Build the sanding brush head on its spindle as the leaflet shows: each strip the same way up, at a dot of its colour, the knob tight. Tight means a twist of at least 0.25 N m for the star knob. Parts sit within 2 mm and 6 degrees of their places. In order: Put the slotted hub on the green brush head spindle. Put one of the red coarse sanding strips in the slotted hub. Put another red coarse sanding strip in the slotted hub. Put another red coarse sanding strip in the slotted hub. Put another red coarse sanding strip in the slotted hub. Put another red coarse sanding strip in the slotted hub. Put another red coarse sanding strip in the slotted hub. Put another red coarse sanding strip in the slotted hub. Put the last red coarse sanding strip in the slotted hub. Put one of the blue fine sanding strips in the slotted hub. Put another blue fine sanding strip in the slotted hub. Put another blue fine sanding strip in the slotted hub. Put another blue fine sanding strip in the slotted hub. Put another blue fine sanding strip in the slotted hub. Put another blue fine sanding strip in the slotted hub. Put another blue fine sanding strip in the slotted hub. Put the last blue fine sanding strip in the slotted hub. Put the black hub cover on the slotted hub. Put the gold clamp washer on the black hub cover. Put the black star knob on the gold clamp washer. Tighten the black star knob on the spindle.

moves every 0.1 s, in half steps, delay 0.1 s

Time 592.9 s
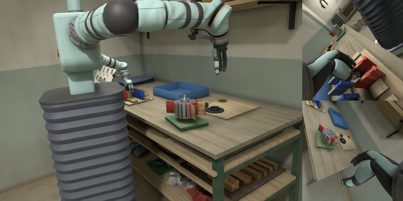C516 R552536454500600500547500588052t513507605i517572605m504572605e477490401 L445600674500600500442500582016t513475605i518447605m504446605e390523649

Lm500504500
Lt500495500i500504500m500505500
Lt500495500i500504500m500505500
Lt500495500i500504500m500505500
Lt500499499i500502500m499500500
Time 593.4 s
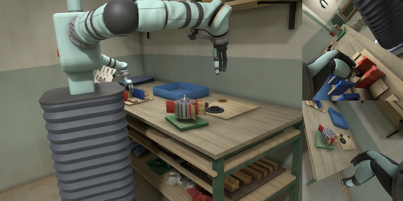C516 R552536454500600500547500588052t513507605i517572605m504572605e477490401 L445600674500600500442500582004t513469605i518452605m504452606e390523649

Lt500493498i500503499m500501499
Lt501488495i500506497m500503498
Lt501485494i500508496m500505497
hold
L499486498i499509497
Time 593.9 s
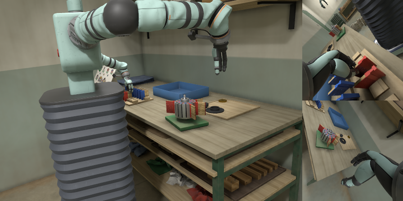C516 R552536454500600500547500588052t513507605i517572605m504572605e477490401 L445600674500600500442500582002t513467604i518452605m503452605e390523649

L499472498
L497450499t501487495
L500430496e478448514
L509418486500498500500e475436513
L522416473500496500500e474444507
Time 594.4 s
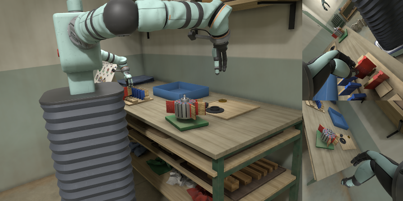C516 R552536454500600500547500588052t513507605i517572605m504572605e477490401 L446585673500600501442499581002t513467604i517452605m503452605e384511651

L537430455499494498500e481462503
L549448440499492498500
L560468430497490499500
L564484425497490499500
L568488423499490498500
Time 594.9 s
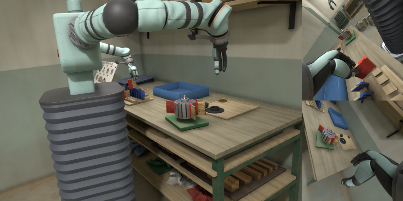C516 R552536454500600500547500588052t513507605i517572605m504572605e477490401 L460573657500600501436499577002t513467604i517452605m503452605e384505653

L568490423499490498500
L568492423499488498500
L569492420499488498500
L569490420499490498500
L570490422500490500500
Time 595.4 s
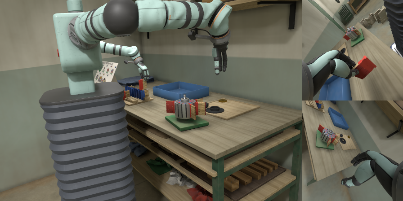C516 R552536454500600500547500588052t513507605i517572605m504572605e477490401 L478572638500600501429499570002t513467604i517452605m503452605e392509653

L568490423499490498500
L567490421499490498500
L567490421499488498500
L565490422499488498500
L565490422499490498500
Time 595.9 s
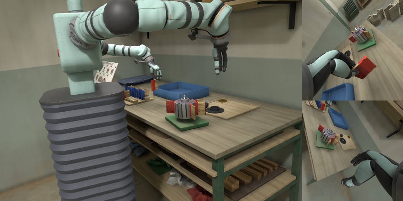C516 R552536454500600500547500588052t513507605i517572605m504572605e477490401 L499570614500600500421500562002t513467604i517452605m503452605e413518651

L566490424500490500500
L566490424500490500500
L565492422499488498500
L565492422499488498500
L566490424501490497500
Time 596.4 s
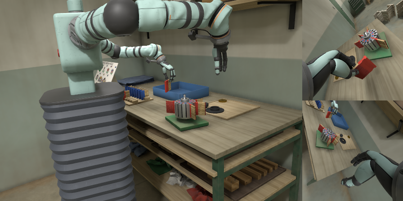C516 R552536454500600500547500588052t513507605i517572605m504572605e477490401 L519568593500600500415500553002t513467604i517452605m503452605e436524641

L566490424499490498500
L564490425500488500500
L560492430500490500500
L555494437499492498500t500487495i500510496
L543502450501492497500
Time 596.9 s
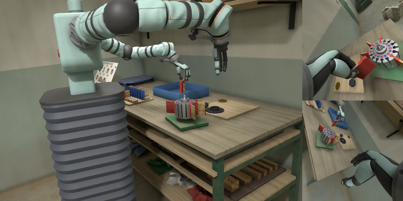C516 R552536454500600501547500588052t513507605i517572605m504572605e477490401 L536567574499600500411499546002t513467604i517452605m503452605e453525628

L529510464501494497500
L516516483499496498500
L504520495
L498512501
hold
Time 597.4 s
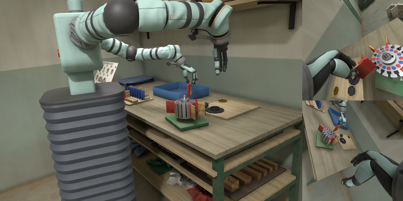C516 R552536454500600501547500588052t513507605i517572605m504572605e477490401 L542571567500600500409500542002t513467604i519453605m503452605e460527618

L496498502
hold
hold
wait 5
L497496504
hold
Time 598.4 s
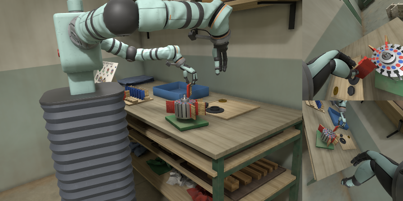C516 R552536454500600501547500588052t513507605i517572605m504572605e477490401 L542571567500600500409500542002t513467604i519453605m503452605e460527618

hold
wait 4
L494498501499500498500
L491500500496500497500
L491500500495500496500
L492500502495500496500t502487496i498510496
